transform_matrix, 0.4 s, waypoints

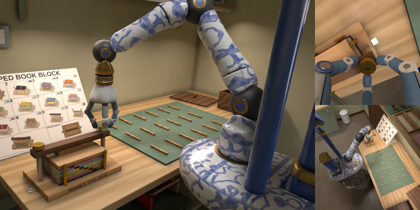R 442 259 143, 1 0 -100, -86 -51 0, 40, tips 0 -28 147, 24 14 147, -24 13 147. Base. Camera -265 772 508, 64 -71 -31, -72 -69 8
matrix: 0.511 -0.860 0.005 0.442 -0.860 -0.511 0.000 0.259 0.003 -0.004 -1.000 0.143; gripper: 0.040; thumb: 0.000 -0.028 0.147; index: 0.024 0.014 0.147; middle: -0.024 0.013 0.147
base: 0.000 0.000 0.000

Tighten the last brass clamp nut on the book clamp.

matrix: 0.509 -0.861 0.005 0.442 -0.861 -0.509 0.000 0.259 0.003 -0.004 -1.000 0.143; gripper: 0.013; thumb: 0.000 -0.018 0.147; index: 0.019 0.012 0.146; middle: -0.018 0.010 0.146
